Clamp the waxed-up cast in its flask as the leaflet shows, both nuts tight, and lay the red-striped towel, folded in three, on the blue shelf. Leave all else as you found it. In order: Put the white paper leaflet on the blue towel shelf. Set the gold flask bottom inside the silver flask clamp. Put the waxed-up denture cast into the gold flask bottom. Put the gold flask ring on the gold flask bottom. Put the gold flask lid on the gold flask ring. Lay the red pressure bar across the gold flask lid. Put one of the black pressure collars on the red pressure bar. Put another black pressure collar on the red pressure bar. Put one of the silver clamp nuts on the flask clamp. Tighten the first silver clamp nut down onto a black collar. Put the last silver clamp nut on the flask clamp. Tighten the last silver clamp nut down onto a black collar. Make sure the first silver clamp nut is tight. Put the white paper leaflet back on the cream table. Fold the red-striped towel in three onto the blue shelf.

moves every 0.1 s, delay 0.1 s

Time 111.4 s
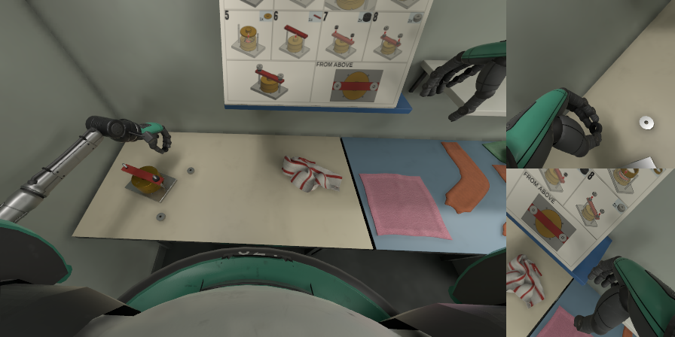C556 R601559333500600500486500599065t515507624i521586626m504586625r487587622l472589609e624561245 L416630362500600500471500404013t515470624i524441625m506443625r490458556l478458551e392574258 E502555

L451491480
L451495480
L452498480
L455499482
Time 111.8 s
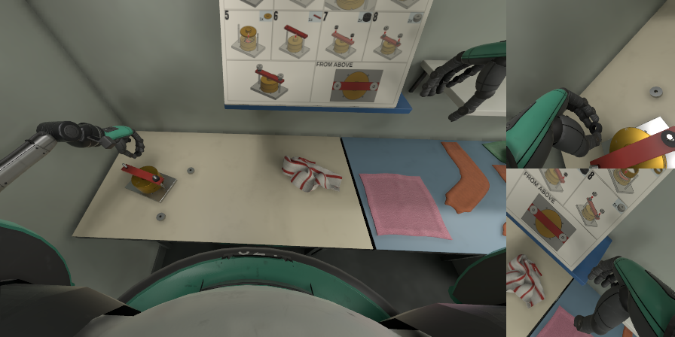C556 R601559333500600500486500599065t515507624i521586626m504586625r487587622l472589609e624561245 L395626353500600500471500404013t515470624i524441625m506443625r490458556l478458551e383564249 E502555

L467502487
L480505492t500488497r500499499
L491504496
hold
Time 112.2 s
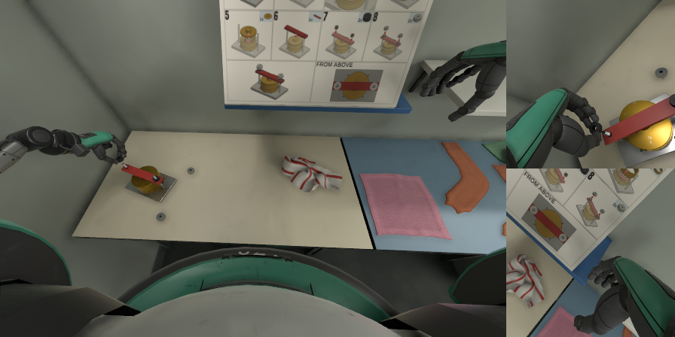C556 R601559333500600500486500599065t515507624i521586626m504586625r487587622l472589609e624561245 L383628348500600500471500404013t515470624i524441625m506443625r490458556l478458551e381559245 E502555

hold
hold
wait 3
L501499500
hold
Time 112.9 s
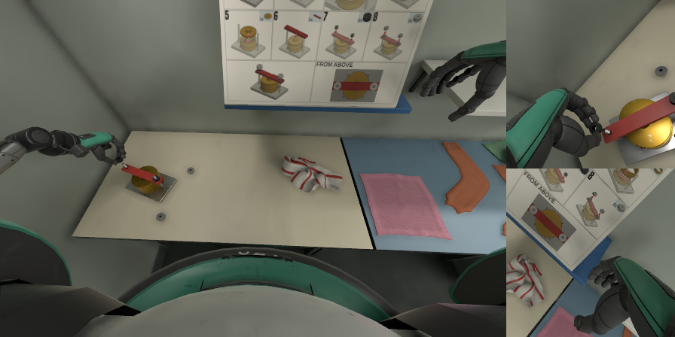C556 R601559333500600500486500599065t515507624i521586626m504586625r487587622l472589609e624561245 L383628348500600500471500404014t515470624i524441625m506443625r490457556l478458551e381559245 E502555

hold
hold
L502502498
L503504496
L503509497
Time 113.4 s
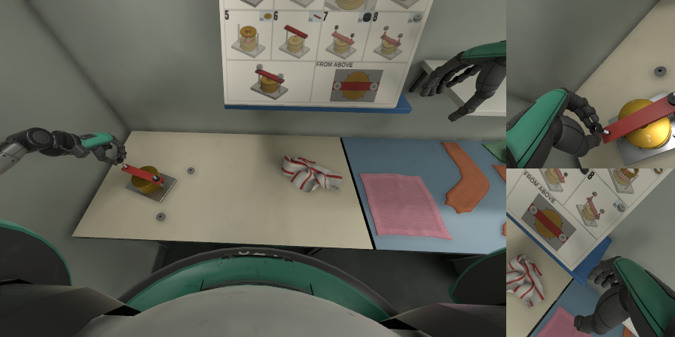C556 R601559333500600500486500599065t515507624i521586626m504586625r487587622l472589609e624561245 L383628347500600500471500404014t515470624i524441625m506443625r490457556l478458551e381559244 E502555

L502514498
L501518499
L500517500
L500513500t499492498i499503499
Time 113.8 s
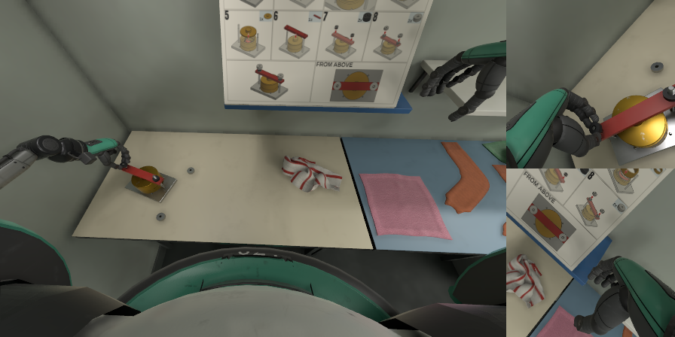C556 R601559333500600500486500599065t515507624i521586626m504586625r487587622l472589609e624561245 L384634347500600500471500404014t515470624i524441625m506443625r490457556l478458551e382562244 E502555

L500508500
L500505499t500491498i499504499m500505498
Lt500489497
Lt500490498
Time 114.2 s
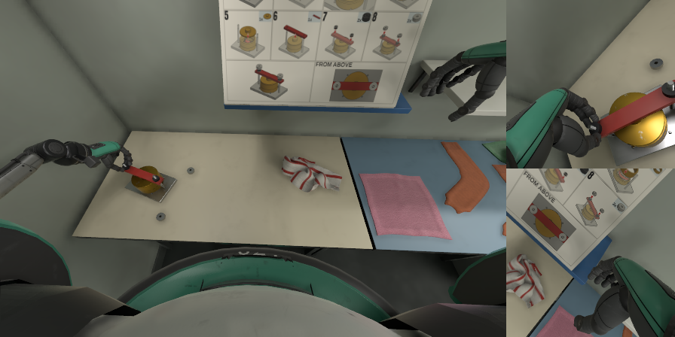C556 R601559333500600500486500599065t515507624i521586626m504586625r487587622l472589609e623561245 L384637347500600500471500404014t514471624i524441625m506443625r490457556l478458551e383564245 E502555

Lt500491498i500503499
L500499500
hold
hold
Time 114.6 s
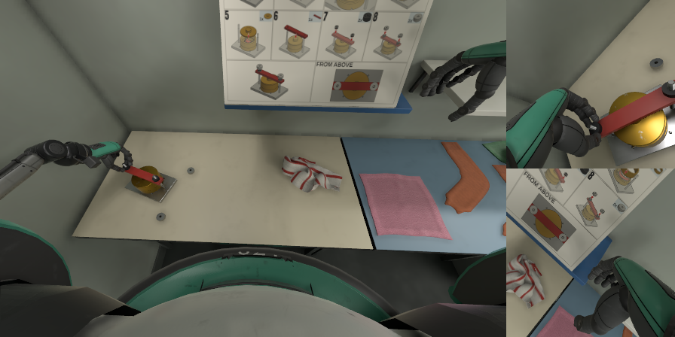C556 R601559333500600500486500599065t515507624i521586626m504586625r487587622l472589609e624561245 L384637347500600500471500404014t514471624i524441625m507443625r490457556l478458551e383564245 E502555

Lt501493498m499504498r500500501
Lt500498500i500501500m500501500r500500501
Lt500501500i500499500m500499500r500500499
Lt500501500i500498500r500500499
Lt500502500i500498500m500498500
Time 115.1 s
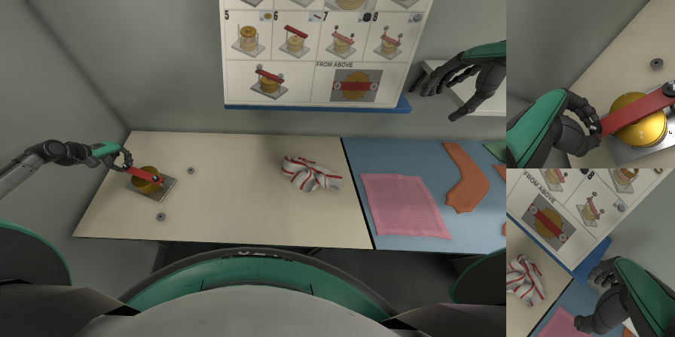C556 R601559333500600500486500599065t515507624i521586626m504586625r487587622l472589609e624561245 L384637347500600500471500404016t514472625i524440625m506442626r490457556l478458551e383564245 E502555

Lt500502500i500497500m500497500
Lt500505500i500494500m500492500r500500502l500501501
Lt501509500i500489500m500483500r500501504l500501503
Lt501511500i500486500m500478499l500501503
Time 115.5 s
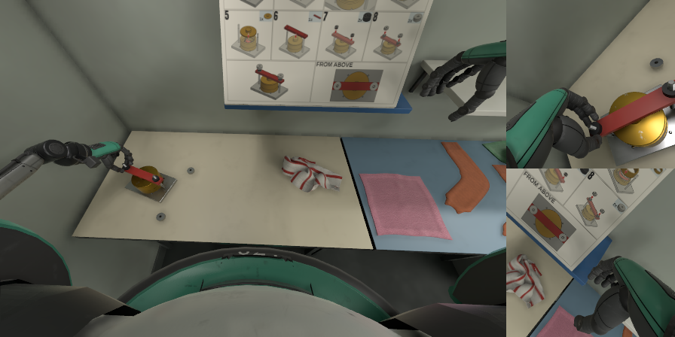C556 R601559333500600500486500599065t515507624i521586626m504586625r487587622l472589609e624561245 L384637347500600500471500404022t514474625i524437625m506439625r490458556l478459551e383564245 E502555

Lt501507499m500486499r500502506l501501506
Lt500503500m500496500r500501504l500500504
Lm500502501r500500504l500500502
Lm500503501r500500502l500500502
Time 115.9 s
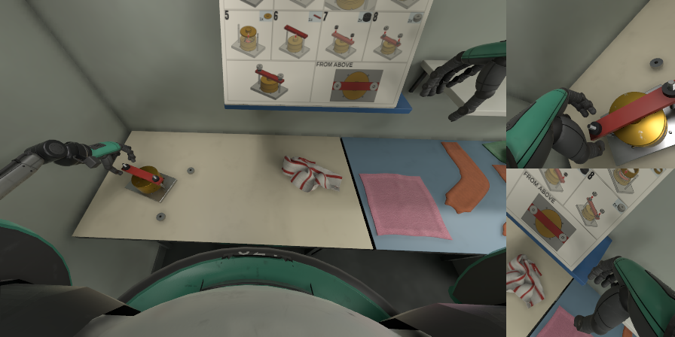C556 R601559333500600500486500599065t515507624i521586626m504586625r487587622l472589609e624561245 L384637347500600500471500404048t515484624i524423625m506420624r490460562l478460556e383564245 E502555

L500500500500501500500r500500502
L500498500r500500502
L500489500r500500502
L501479498500498500500l501500501
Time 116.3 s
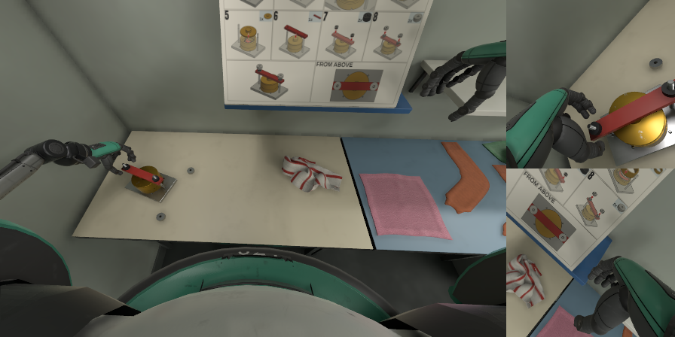C556 R601559333500600500486500599065t515507624i521586626m504586625r487587622l472589609e624561245 L384637347500600500470500404046t515484625i524423625m506422625r490459565l478460558e383565245 E502555

L508472489500492500500
L518471480500485500500l500501501e488475474
L529477471499479500500l500501501e498495463
L533485464499473500500e510518456
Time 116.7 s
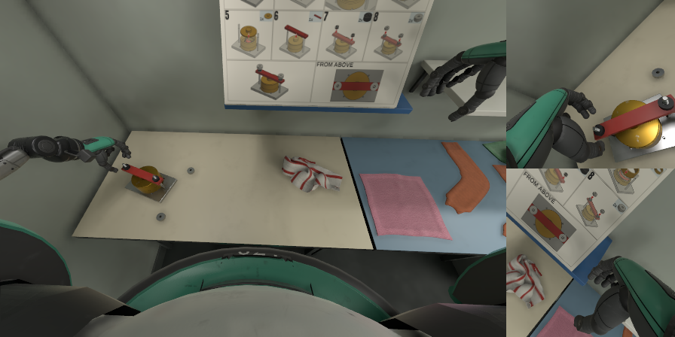C556 R601559333500600500486500599065t515507624i521586626m504586625r487587622l472589609e624561245 L388627343500600500481500402046t515484625i524423625m506423625r490459566l479460559e379555238 E502555

L534495459500468500500
L535509456500464500500
L535524457500462500500
L532537462500462500500
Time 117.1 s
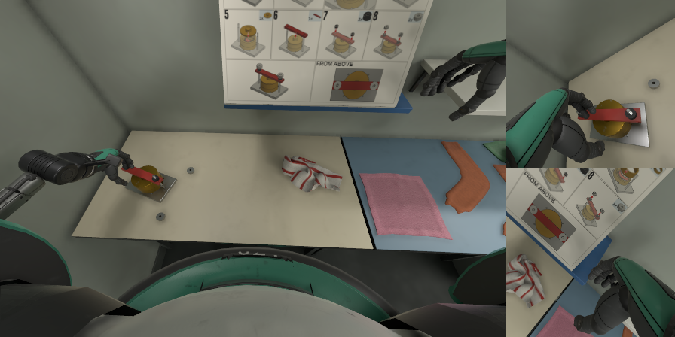C556 R601559333500600500486500599065t515507624i521586626m504586625r487587622l472589609e624561245 L402625326500600500525500403046t515484625i524423625m506423625r490459566l479461560e387567220 E502555

L530545467500463500500
L528549470500465500500
L524544475499470500500e547531494
L518533482499478500500e534520498
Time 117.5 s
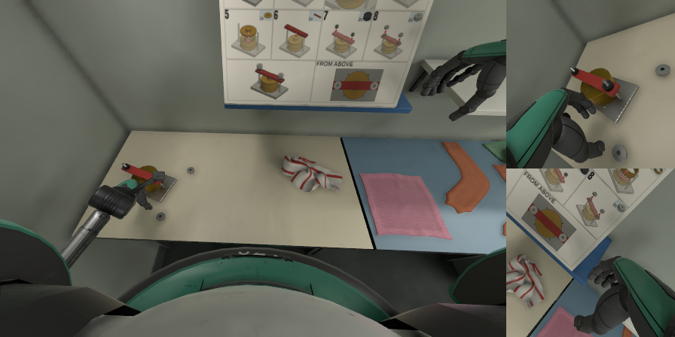C556 R601559333500600500486500599065t515507624i521586626m504586625r487587622l472589609e624561245 L414642311500600501571501429046t515484625i524423625m506423625r490459566l479461560e407585211 E502555

L511520489500486500500
L505510495
L501503499
hold
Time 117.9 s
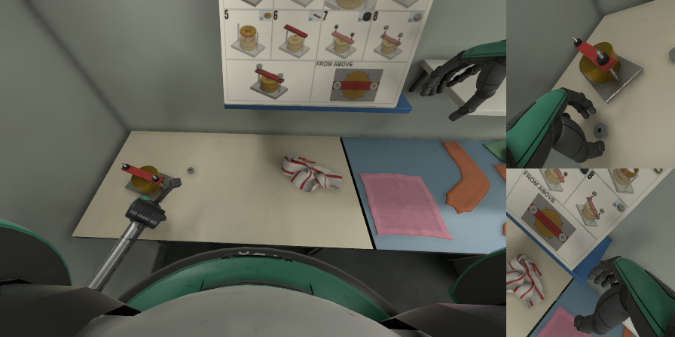C556 R601559333500600500486500599065t515507624i521586626m504586625r487587622l472589609e623561245 L420652306500600501585501447046t515484625i524423625m506423625r490459566l479461560e418591210 E502555

hold
L500506500
L500513499
L500516499
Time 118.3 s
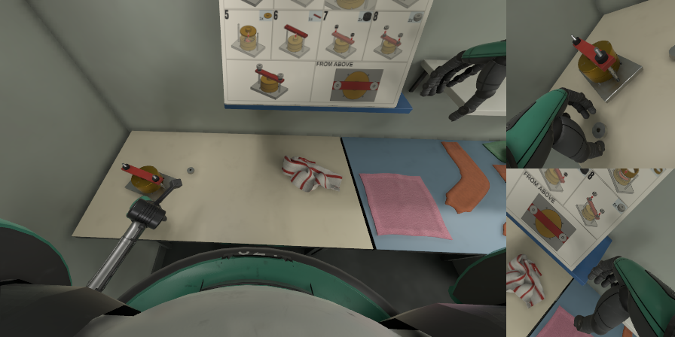C556 R601559333500600500486500599065t515507624i521586626m504586625r487587622l472589609e624561245 L420653306500600500585500447046t515484625i524423625m506423625r490459566l479461560e418591211 E502555

L499514499
L499508500
hold
L500500500
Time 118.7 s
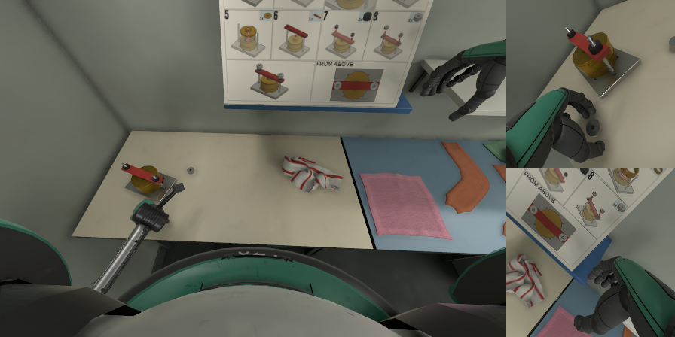C556 R601559333500600500486500599065t515507624i521586626m504586625r487587622l472589609e624561245 L420658306500600500585500447046t515484625i524423625m506423625r490459566l479461560e419592211 E502555

hold
Lt500497500i499502501m500503500
Lt500491500i499508501m500509500
Lt500488500i500512500m500512500
Lt500488500i500514500m500513500
Lt501497499i500503499m500502499
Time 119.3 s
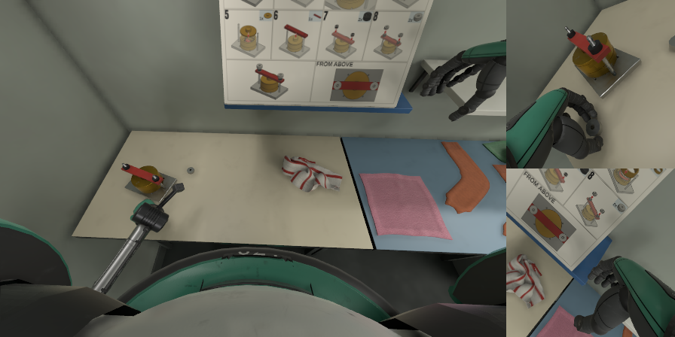C556 R601559333500600500486500599065t515507624i521586626m504586625r487587622l472589609e624561245 L420658306500600500585500447028t515475625i524432626m506432626r490459566l479461560e419592211 E502555

Lt501493498i499504499m500503498r500500498l500500498
Lt501487496i499504498m500505497r500500497l501500497
Lt501486496i499507498m499507498
Lr500500497l501499497
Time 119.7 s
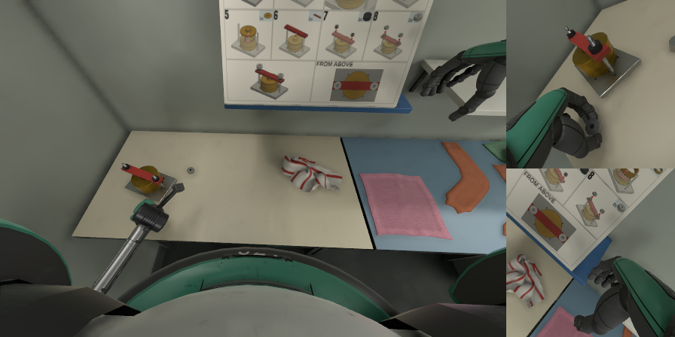C556 R601559333500600500486500599065t515507624i521586626m504586625r487587622l472589609e624561245 L420658306500600500585500447022t515472624i523435625m507434625r490459564l479461558e419592211 E502555

Li499507498r500500497
Lt500488497m500507498l501500498
Lr500500497l500500498
hold
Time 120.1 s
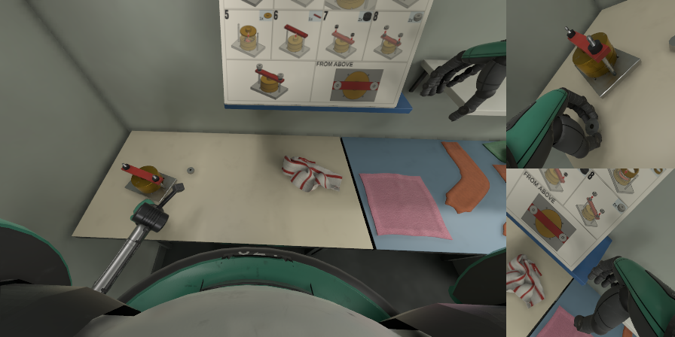C556 R601559333500600500486500599065t515507624i521586626m504586625r487587622l472589609e624561245 L420658306500600500585500447022t515471624i523435625m506434625r490460561l479461555e419592211 E502555

L500498500r500500497l500500498
L500491500
L500482502r500499498l500499498
L498472510e494500508
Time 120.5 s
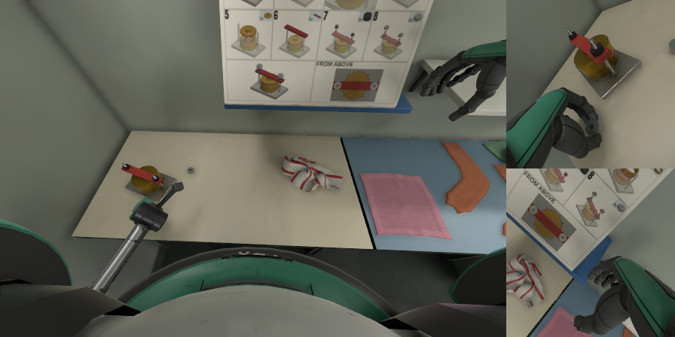C556 R601559333500600500486500599065t515507624i521586626m504586625r487587622l472589609e624561245 L420656306500600500585500447022t515472624i523436625m506434625r491460558l479461553e419591211 E502555

L496466519e493503517
L494462527r499499499l500499499e494506525
L493461531e495508530
L494458530e495507533
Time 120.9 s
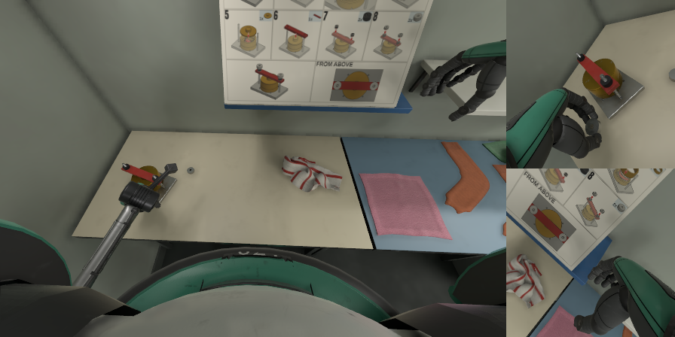C556 R601559333500600500486500599065t515507624i521586626m504586625r487587622l472589609e624561245 L418641315500600500585500447022t515472624i523436625m506434625r490458557l478459551e416592216 E502555

L494459528r500499499e496505534
L493467532e497504537
L492480535
L494494529
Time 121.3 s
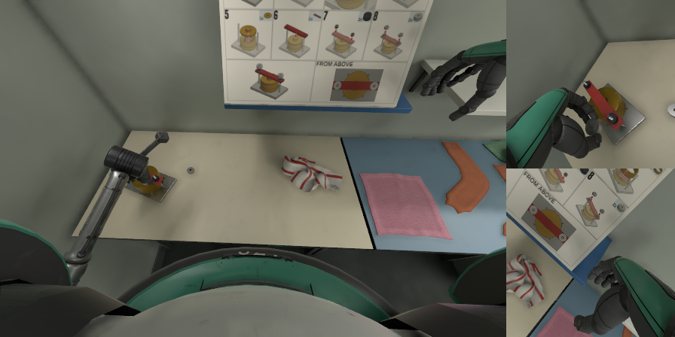C556 R601559333500600500486500599065t515507624i521586626m504586625r487587622l472589609e624561245 L415626328500600500585500447022t515472624i523436625m506434625r490458556l478459551e415595231 E502555

L496502518
L498503508500500500500
hold
L500500499
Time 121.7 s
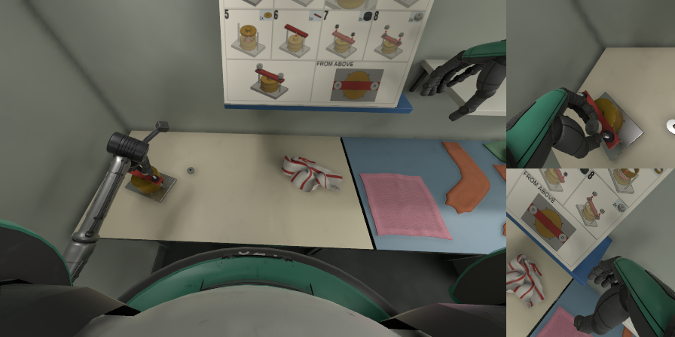C556 R601559333500600500486500599065t515507624i521586626m504586625r487587622l472589609e624561245 L413626335500600500585500447022t515472624i523436625m506434625r490458556l478459551e415596239 E502555

hold
hold
hold
L506502499
L510505498
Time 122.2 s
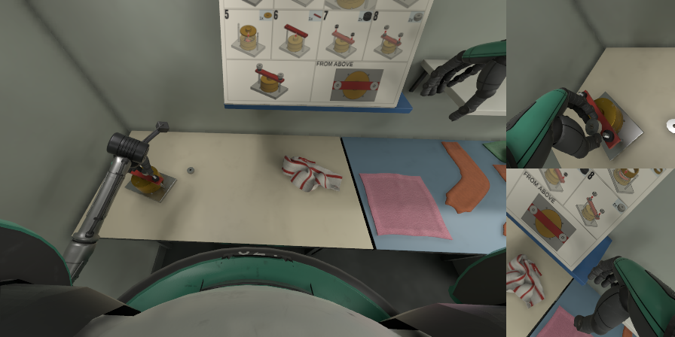C556 R601559333500600500486500599065t515507624i521586626m504586625r487587622l472589609e624561245 L413627335500600500585500447022t515472624i523436625m506434625r490458556l478459551e415596239 E502555

L509511498
L504515499
L501514500
L500510500
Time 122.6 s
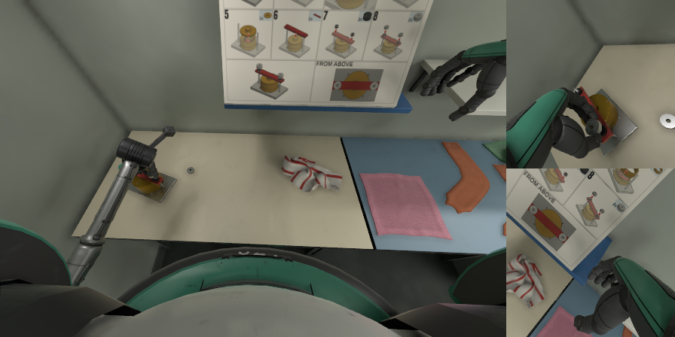C556 R601559333500600500486500599065t515507624i521586626m504586625r487587622l472589609e624561245 L416631334500600500585500447022t515472624i523436625m506434625r490458556l478459551e417596238 E502555

L500505500t499488497m500507497
hold
hold
hold
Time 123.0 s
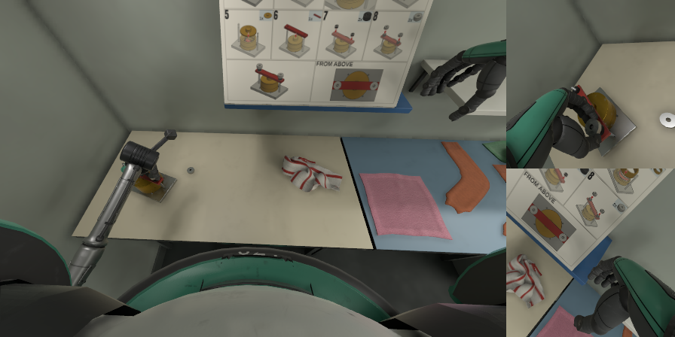C556 R601559333500600500486500599065t515507624i521586626m504586625r487587622l472589609e624561245 L416633334500600500585500447021t514472624i523436625m506435625r490458556l478459551e417597238 E502555

L500501500500496500500t500494499i500502500m500503499
L499501500500492500500t501500500i500499500m500500501
L499501500500487500500t501501500m500499500
L500501500499484500500t501501500i500498500m500498500
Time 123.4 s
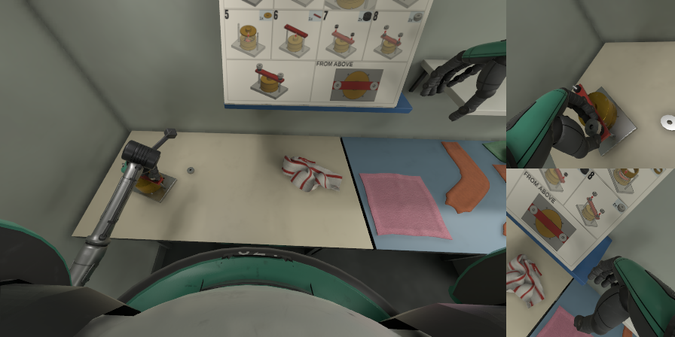C556 R601559333500600500486500599065t515507624i521586626m504586625r487587622l472589609e624561245 L416633334500600501588501452023t513473624i524436625m506434625r490458556l478459551e419597239 E502555

L500500500499489500500t500502500i500498500m500498499
L500500500500495500500i500498500
hold
L500499499500500500500r500500501l500500501
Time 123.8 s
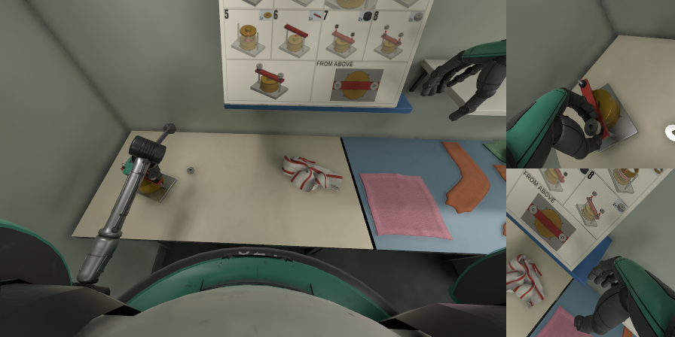C556 R601559333500600500486500599065t515507624i521586626m504586625r487587622l472589609e624561245 L416633334500600500594500466027t514475624i524434625m506432625r490458556l478459551e423599242 E502555

L500499500500501500500t501497500i500501500m500501500r500502510l501502509
L500500500500504500500t501494500i500503500m500503500
L500500499500511500500e487495492
L499499499500528500500t501500500i500504500m500499500
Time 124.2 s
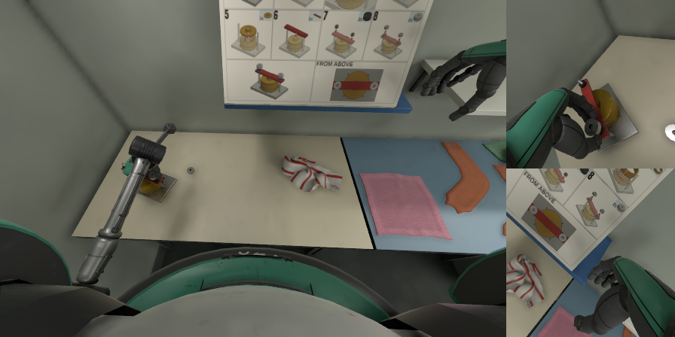C556 R601559333500600500486500599065t515507624i521586626m504586625r487587622l472589609e624561245 L416633334500600500593500464025t514473624i524434625m506432625r490460564l479461558e422599242 E502555

L499500500500546500500t501496499i500501500m500501500
L500500500500555500500t500489497i499503499m500504499r500500498l500500498
L500499499500557500500t500482495i499505498m500507498r500500497e446459477
L500499500500557500500t499482495i499506498l501500497
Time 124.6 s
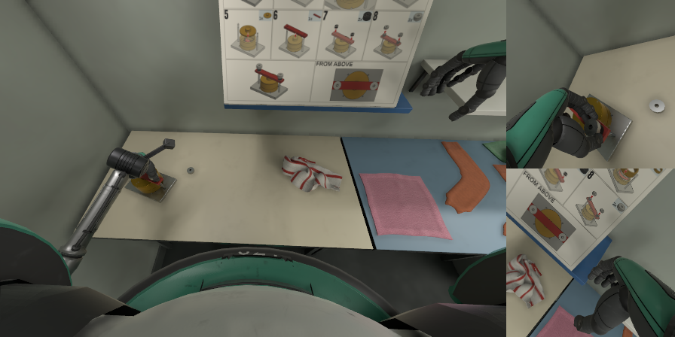C556 R601559333500600500486500599065t515507624i521586626m504586625r487587622l472589609e623561245 L416634334500600499559500419023t517472624i524435625m506433625r490459566l479461559e407591232 E502555

L500499500500556499500i499507498m500507498r500500497l501500497
L500499501500551499500t498484495r500500497
L500499501501546499500l500500498
L500499501501544499500r500500497l500500498
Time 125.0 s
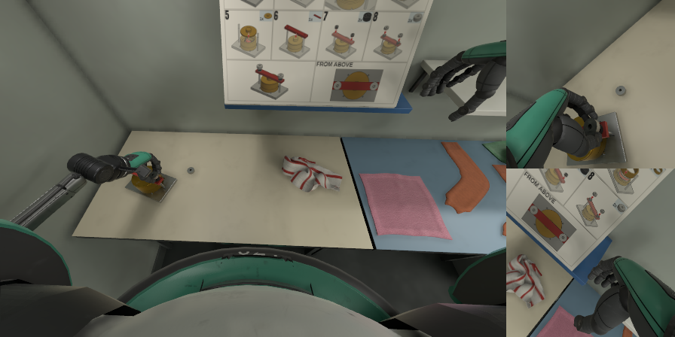C556 R601559333500600500486500599065t515507624i521586626m504586625r487587622l472589609e624561245 L417634334499600499484498401021t516471624i523436625m506434625r490460562l479461556e386569232 E502555

L499499502500542499500
L498498503500541499500i500505499r500499497l500499498
L498498503500546499500
L500499503501552499500
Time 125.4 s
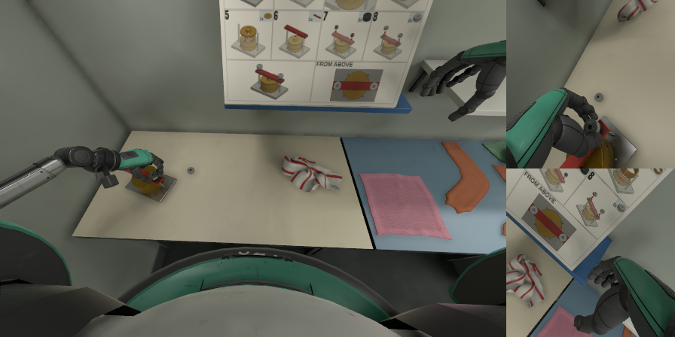C556 R601559333500600500486500599065t515507624i521586626m504586625r487587622l472589609e624561245 L416634333499600499430498429021t515471624i523437625m506434625r490460559l479460554e380559241 E502555

L500499503501556499500r500499498l500499498
L501499503500557499500
L502499503499557499500
L502499503500557500500t498483495r499499499l500499499e523504549
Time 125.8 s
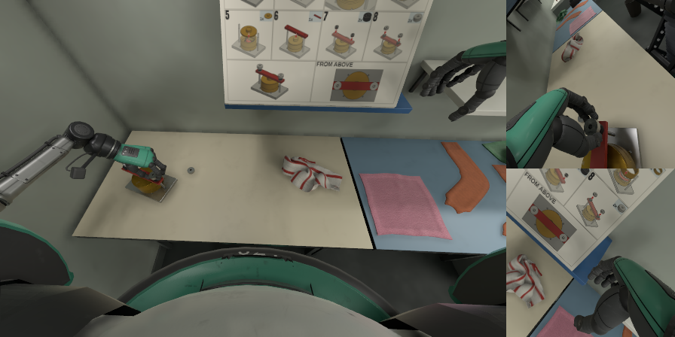C556 R601559333500600500486500599065t515507624i521586626m504586625r487587622l472589609e624561245 L416634333499600500400499498021t516471624i524436625m506434625r490458557l478459551e388568256 E502555

L503498503500541500500
L503498502499519500500
hold
hold
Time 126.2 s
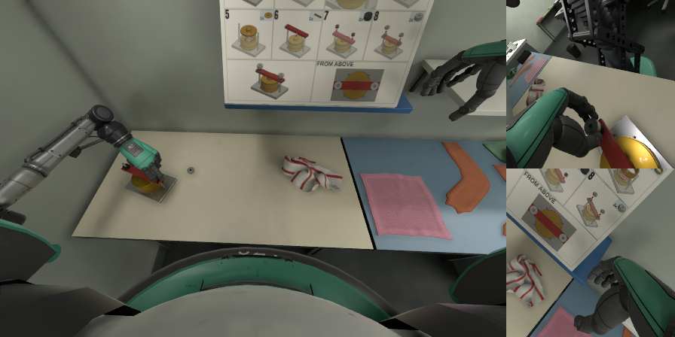C556 R601559333500600500486500599065t515507624i521586626m504586625r487587622l472589609e624561245 L416634333500600500415500552021t516471624i524436625m507434625r490458556l478458551e394569269 E502555

L503499502501496500500t498489497i499504499m500504498
L503499502501489500500t499497500i500501500m500501500
L503499502500472500500t500501500i500499500m500499500
L503499502500455499500t500501500i500498500m500499500
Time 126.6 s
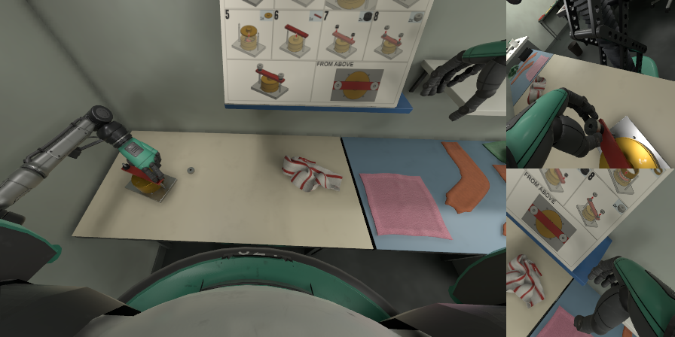C556 R601559333500600500486500599065t515507624i521586626m504586625r487587622l472589609e624561245 L416634334499600500412499547022t516472624i524436625m507434625r490458556l478458551e394569268 E502555

L502500500500446499500t500501499i500498500m500497500
L500499499500444500500t501501499i500498500m500497500e475481454
L500499499501443500500m500499500
L501499500501445500500
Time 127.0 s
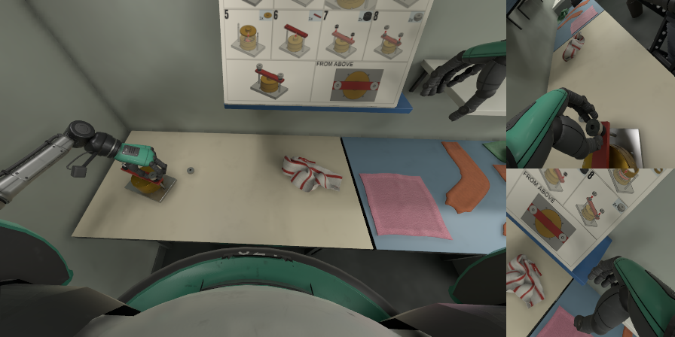C556 R601559333500600500486500599065t515507624i521586626m504586625r487587622l472589609e624561245 L416634334499600499403499477029t515476624i524433625m507431625r490458556l478458551e385565252 E502555

L502499500501452500500i500499500r500501502l500501501
L502500500501459500500t499500500i499499500m500499500r500502506l501503503e490474489
L503500500501464499500m500499500l501502505e499498485
L502500500501463499500e510527475
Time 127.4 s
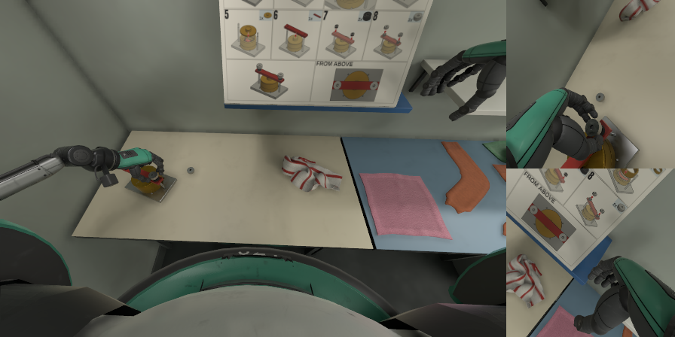C556 R601559333500600500486500599065t515507624i521586626m504586625r487587622l472589609e624561245 L416634334499600499442499419029t516476624i524432625m507431625r490459558l478459552e378552242 E502555

L500500500500459500500i500499500r500500502
L497499500500456501500l500500501
L498499501500450501500r500500502l500500502
L498500501500445501500r500500502
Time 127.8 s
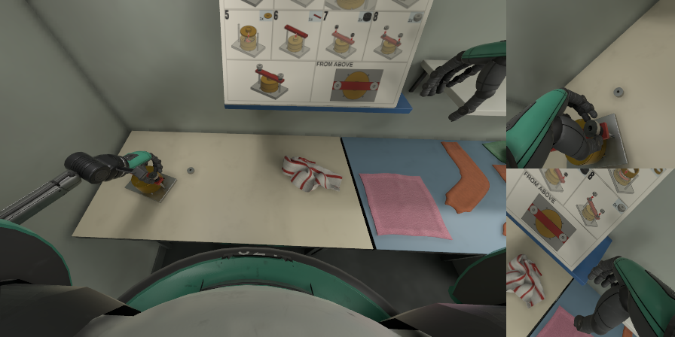C556 R601559333500600500486500599065t515507624i521586626m504586625r487587622l472589609e624561245 L417634334500600499494499400030t515476624i524431625m507430625r490460562l478460556e385567232 E502555

L499500501500443500500r500500502l501501502
L500500500500443500500r500500502l500500502
L501501500499443501500
L502500500499450501500l500500501
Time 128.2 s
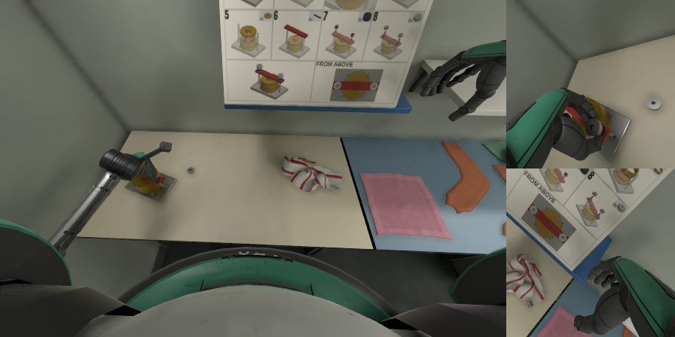C556 R601559333500600500486500599065t515507624i521586626m504586625r487587622l472589609e624561245 L416633334501600501568500427030t515476624i524431625m507430625r490460565l479461558e405589234 E502555

L503500500499471501500r500500501
L502500500499490500500
hold
L500500499499500500500
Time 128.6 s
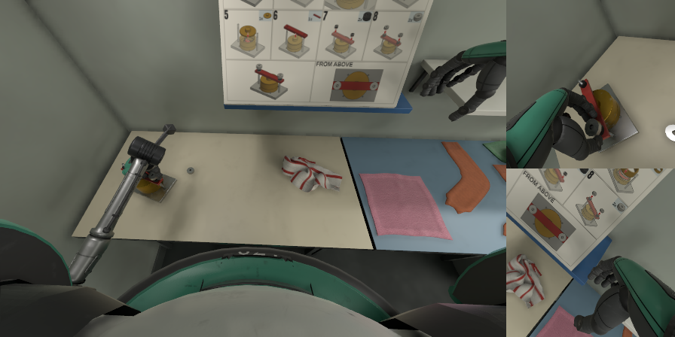C556 R601559333500600500486500599065t515507624i521586626m504586625r487587622l472589609e623561245 L416633334500600501594500465030t515476624i524431625m507430625r490460566l478461559e417597242 E502555

L501500499499501500500t500497500i500504500m500503500
L501500500500505500500t500496500i500505500m500504500
L500500500500514500500i500505500m500504500
L499500500500532500500t500497500i500505500m500505500e469484479
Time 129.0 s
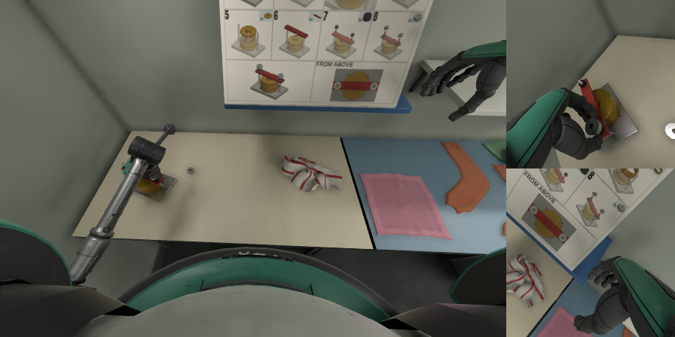C556 R601559333500600500486500599065t515507624i521586626m504586625r487587622l472589609e624561245 L416633334500600500593500463026t515474624i524434626m507433625r490460566l478461559e417596242 E502555

L499500500500548500500i500502499m500502499
L500500499500555500500t500490497i499504498m499503498r500500497l501500498
L501500499500556500500t500483495i499506498m499505497e448454481
L501499500500557500500m500506498r500500497l501499497
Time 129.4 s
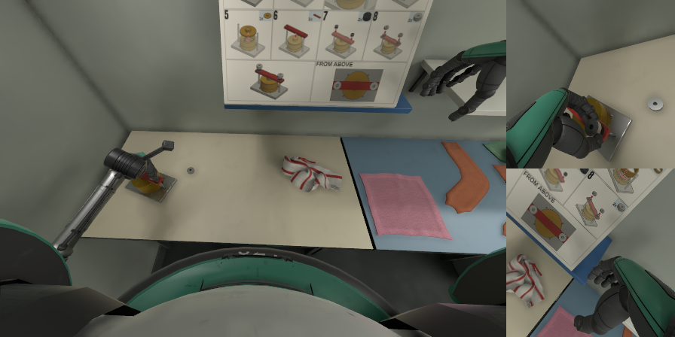C556 R601559333500600500486500599065t515507624i521586626m504586625r487587622l472589609e624561245 L416634334500600499555500417023t517473624i524436625m506434625r490460566l478461559e402587232 E502555

L501499500500555499500t499485496i499508498m500507498r500500497
L501499501500548499500l501500498
L501499501500541499500r500500497l500500498
L500499501500537499500l500500498
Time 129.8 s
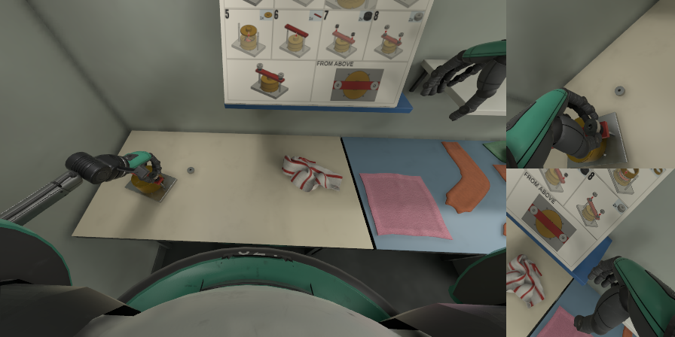C556 R601559333500600500486500599065t515507624i521586626m504586625r487587622l472589609e624561245 L417634334499600499482499402021t515472624i524437625m506435625r490460562l479460556e382563234 E502555

L499499501500536499500r500499497l500500498
L499499501500536499500
L499499501501538499500i499505498r500499497l500499498
L499499502500545499500
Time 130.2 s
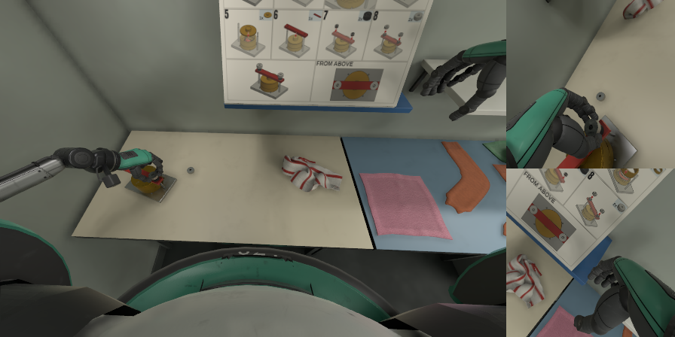C556 R601559333500600500486500599065t515507624i521586626m504586625r487587622l472589609e624561245 L416634333499600499434498425021t516472624i524437625m506435625r490459559l479460553e378554243 E502555

L500499502500553499500
L501499502500556499500i499507498r500499499l500499499
L502499502500557500500
L502499502500557500500e524509550
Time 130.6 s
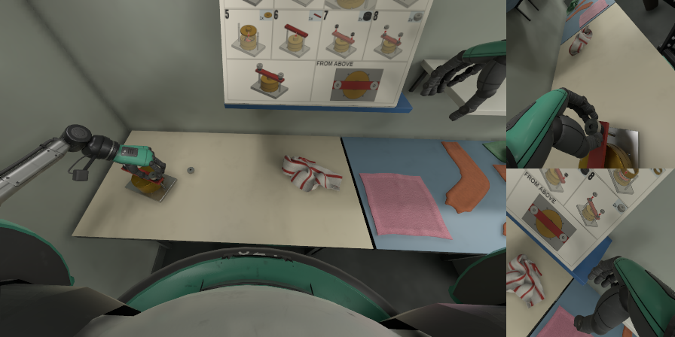C556 R601559333500600500486500599065t515507624i521586626m504586625r487587622l472589609e624561245 L416634334500600500401500486021t517472624i524436625m506435625r490458557l478459552e386566254 E502555

L502499502499552500500
L502499502499532500500t497484495r499499499
hold
L503499501
